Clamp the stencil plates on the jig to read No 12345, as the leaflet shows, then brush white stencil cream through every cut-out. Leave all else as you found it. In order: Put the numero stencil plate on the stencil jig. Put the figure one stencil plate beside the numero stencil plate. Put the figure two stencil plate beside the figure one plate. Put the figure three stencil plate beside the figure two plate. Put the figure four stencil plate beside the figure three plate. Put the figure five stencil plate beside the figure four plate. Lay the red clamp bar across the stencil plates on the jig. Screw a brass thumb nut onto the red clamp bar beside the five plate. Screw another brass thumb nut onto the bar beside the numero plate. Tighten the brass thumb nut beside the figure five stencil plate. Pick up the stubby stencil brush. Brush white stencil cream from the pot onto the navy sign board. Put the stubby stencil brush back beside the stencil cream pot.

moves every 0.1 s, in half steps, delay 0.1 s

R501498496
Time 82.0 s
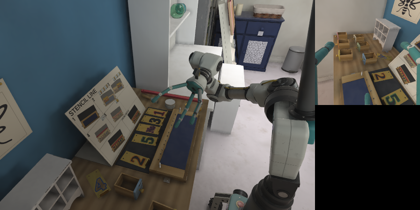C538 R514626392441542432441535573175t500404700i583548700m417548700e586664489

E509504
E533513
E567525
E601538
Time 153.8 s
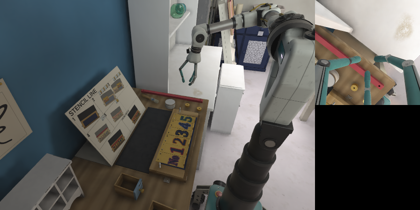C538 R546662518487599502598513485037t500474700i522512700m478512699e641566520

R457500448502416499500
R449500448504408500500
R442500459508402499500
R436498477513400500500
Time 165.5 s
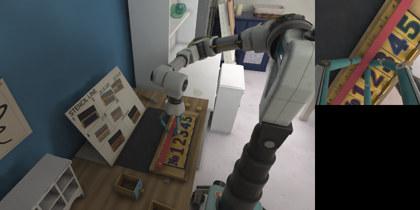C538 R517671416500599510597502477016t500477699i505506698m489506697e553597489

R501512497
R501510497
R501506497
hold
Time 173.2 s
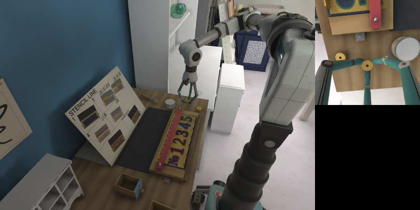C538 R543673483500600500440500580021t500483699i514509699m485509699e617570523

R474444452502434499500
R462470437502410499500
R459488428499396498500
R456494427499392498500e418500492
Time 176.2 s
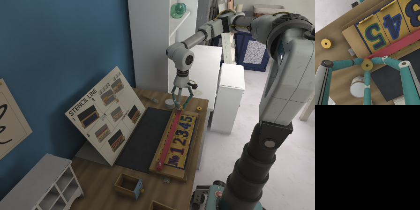C538 R529670462500600500402500478021t500483699i514508699m485508698e592572519

hold
R501500497500546500500
R501500497500594500500
R501500497500634500500e509510501
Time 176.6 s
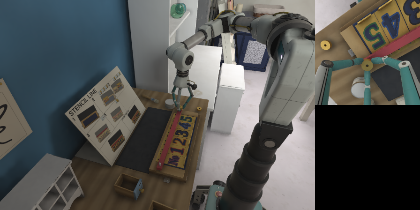C538 R529670462500600500401500489021t500483699i514508699m485508698e592572519

R503500497500648500500m514488494
R503500497500650500500
R503500497500652500500
R503500497500652500500
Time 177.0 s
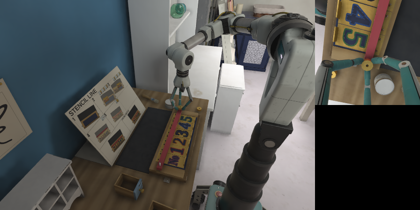C538 R529670462500600500423500563021t500483699i515508699m485508698e593574519

R503500497500652500500e511514500
R503500497500652500500
R503500497500652500500
R501500497500654500500e509508501
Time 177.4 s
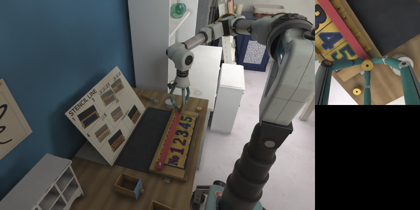C538 R529670462500600500496500600021t500483699i515508699m485508698e594577519

R500500496500654500500
R500500496500654500500
R500500496500652500500
R500500496501652502500
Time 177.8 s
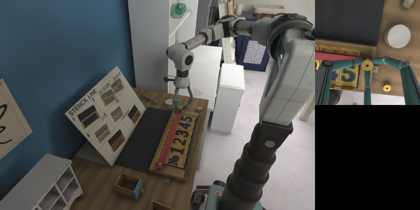C538 R529670462500600500573500569021t500483699i515508699m485508698e594578519

R500500496501652502500
R501498497500652500500m513487494
R501500497500652500500e508510499
R499500498500652500500
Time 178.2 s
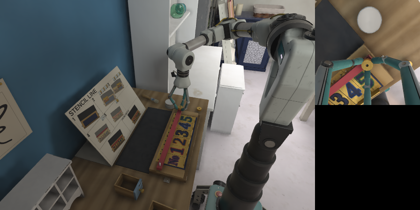C538 R530670462500600500600500492021t500483699i515508699m485508698e596581518

R499500498500652500500
R499500498500654500500
R499500498500654500500
R499500498500654500500
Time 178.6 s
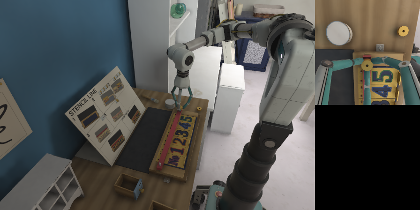C538 R530670462500600500560500420021t500483699i514508699m485508698e596583518

R499500498500652500500e513514500
R502500499500652500500
R502500499500644500500t500510497i489492496m510491496
R502500499500606500500t500503499i496497499m503497499
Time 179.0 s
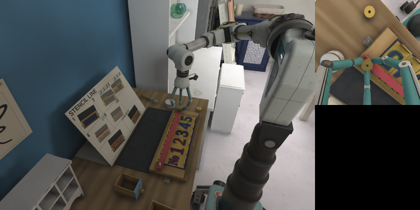C538 R529670461500600500480500402021t500483699i514508699m485508698e597586517

R502500499500560500500t500499500i501500500m499500500
Rt500499500m499500500
Rt500498500i501501500m499500500
R501498497t500497500i502501500m498500500
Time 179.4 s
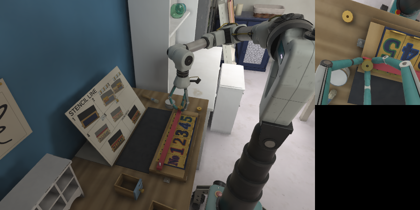C538 R529670462500600500447500415025t500481699i516509699m483510699e598588517

Ri503501500m498500500
Ri502501500
R501498497501492502500i502501500
R501498497501454502500t500499500m499501500
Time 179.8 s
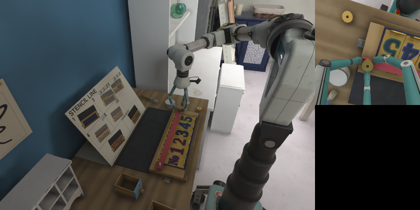C538 R530670462500600500446500416030t500478699i519510699m481510699e598588517

R501498497500408500500t500498500i501501500e500484504
R499496498502372499500i501501500m499502500
R499496498502356499500
R499496496500350500500
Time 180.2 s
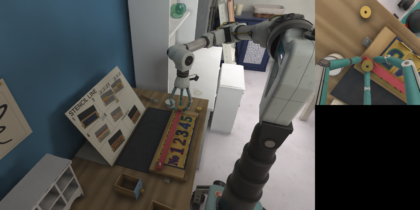C538 R529670462500600500492500400034t500476699i520512699m480511699e597586517

R501496497500348500500
R501496497500348500500e500478506
R501498497500348500500
R501498497500348500500
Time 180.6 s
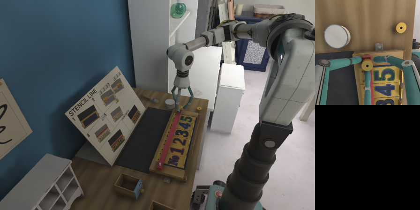C538 R529670462500600500569500428034t500476699i520512699m480512699e597584518

R501498497502348499500
R501496497501348502500
R501496497501346502500e499480503
R501496497500346500500
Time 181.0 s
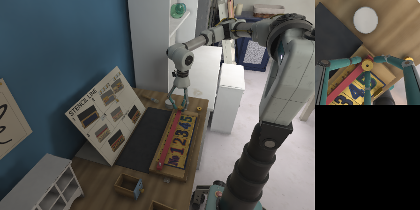C538 R529670462500600500600500504034t500476699i520512699m480512699e595582518

R501496497502348499500
R501498497502348499500
R501498497500348500500
R501498497500348500500
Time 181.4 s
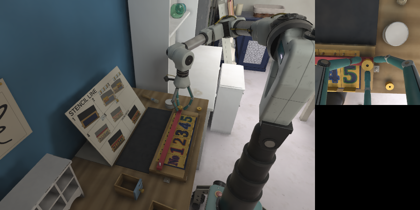C538 R529670462500600501563500577034t500476699i520512699m480512699e594579519

R501496497500348500500e501482504
R501496497500348500500
R501498497500348500500
R501498497500348500500
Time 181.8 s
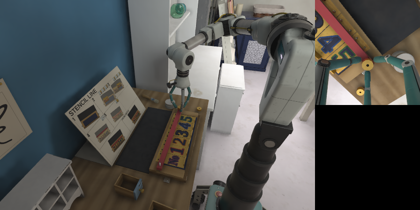C538 R529670462500600500484500599034t500476699i520512699m480512699e594576519

R501498497500348500500
R501496497502348499500e496482501
R501496497502348499500t500501500i498499500m501499500
R499496498502348499500t500503500i496498500m503498500
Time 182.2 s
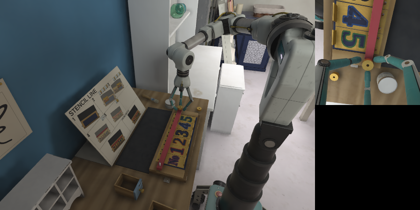C538 R529670462500600500416500554034t500476699i520512699m480512699e593575519

R501498497500354500500
R501498497500394500500t500503501i496498501m503498501
R501498497500440500500t500503501i496498501m503498501
Rt500504500i496497500m504498500
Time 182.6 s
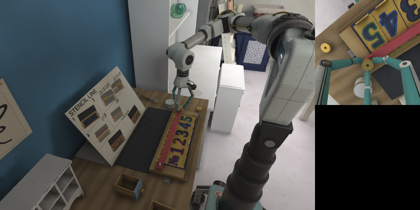C538 R529670462500600500401500484026t500480700i516510700m483510700e592572519

Rt500506500i500499499m501500500
Rt500502499i496497498m503499499
Rt500506498i489493496m510495497
R500498496500524500500t500511496i483489494m517491494
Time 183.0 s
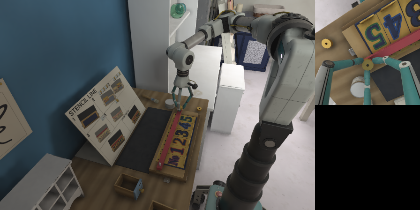C538 R529670462500600500402500478024t500482700i515510700m483509700e592572519

R501498497500570500500t500514495i480487492m519490492
R501498497500612500500i481488492e507506502
R501498497500640500500m518490493
R500496496500648500500i480489493
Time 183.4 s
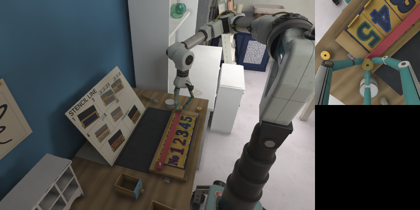C538 R529670462500600500401500517021t500483699i515509700m485509699e593573519

R500496496500652500500i480490493
R500496496500652500500e511510502
R501498497500652500500
R501498497500652500500
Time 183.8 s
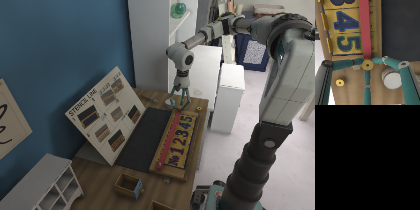C538 R529670462500600500446500584021t500483699i515509700m485509699e593575519

R501498497500652500500
R501496497501654502500
R501496497501654502500e511510500
R501498497500654500500
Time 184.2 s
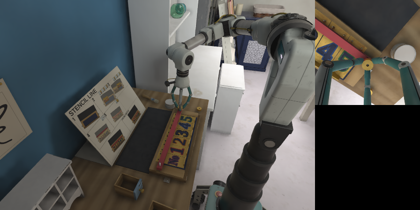C538 R529670462500600500528500596021t500483699i515509700m485509699e594577519

R501498497500652500500
R501498497500652500500
R501498497500652500500e511510500
R501496497500652500500
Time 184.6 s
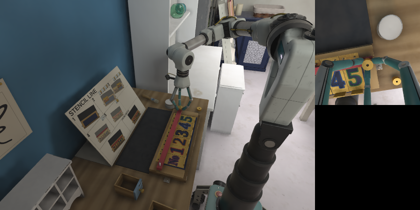C538 R529670462500600500590500543021t500483699i515509700m485509699e595580519

R501498497500652500500
R501498497500652500500
R501498497500652500500
R501496497500654500500e511512500
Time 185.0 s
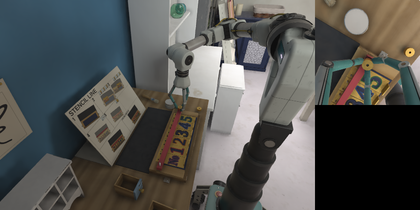C538 R529670462500600500592500461021t500483699i515509700m485509699e596582518

R501496497500654500500
R501498497500654500500
R501498497500652500500
R501496497500652500500
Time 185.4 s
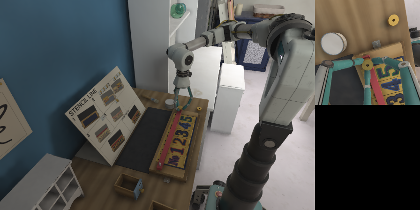C538 R529670462500600500532500405021t500483699i514509700m485509699e596584518

R503498497500652500500e510512498
R503498497500628500500t500507498i490495497m509494497
R503496497500582500500t500499500i500500501m501500500
Ri501500500m500501500
